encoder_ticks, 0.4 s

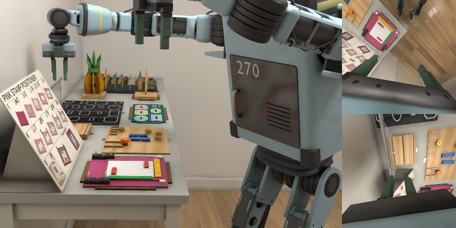R joints 103 71 -87 62 89 -93 -76, 457 -634 1048, 0 0 -100, -92 38 0, 25. L joints 112 0 -67 76 95 -114 79, 430 -43 1229, 0 0 -100, 0 100 0, 110. Torso joints 498. Base. Camera 978 879 1325, -54 -81 -25, -84 55 4
3215,2851,1055,2749,3056,992,1178,25,3323,2050,1281,2915,3125,750,2945,110,498,0,0,2048

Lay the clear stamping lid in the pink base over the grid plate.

3211,2804,1068,2560,3034,994,1118,25,3323,2050,1281,2915,3125,750,2945,110,498,0,0,2048
